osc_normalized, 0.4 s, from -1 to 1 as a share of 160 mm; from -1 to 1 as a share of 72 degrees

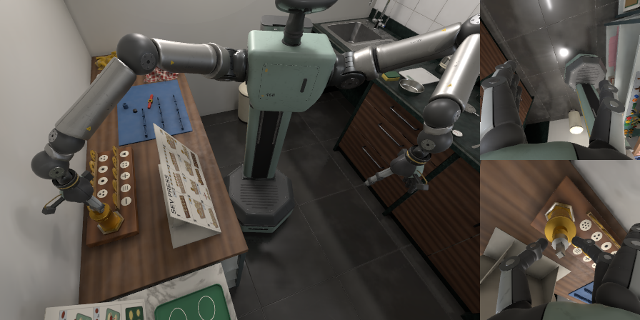R 540 -653 972, -1 1 -100, -41 -91 0, 39, tips 0 -30 145, 23 103 129, 0 27 146, -23 99 132. L 435 372 1015, 0 0 -100, 0 -100 0, 126, tips 0 76 145, 23 -74 147, 0 -74 147, -23 -74 147. Base. Camera 890 -183 1706, -61 2 -79, -2 100 4

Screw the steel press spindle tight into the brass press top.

[0.000, -0.002, 0.000, 0.001, 0.001, -0.014, 0.50, 0.000, 0.032, -0.002, 0.000, 0.000, 0.000, 0.000, -0.032, 0.000, 0.000, 0.000, 0.000, 0.000, 0.000, 0.000, 0.000, 0.000, 0.000, -1.00, 0.000, 0.000, 0.000, 0.000, 0.000, 0.000, 0.000, 0.000, 0.000, 0.000, 0.000, 0.000, 0.000, 0.000, 0.000]
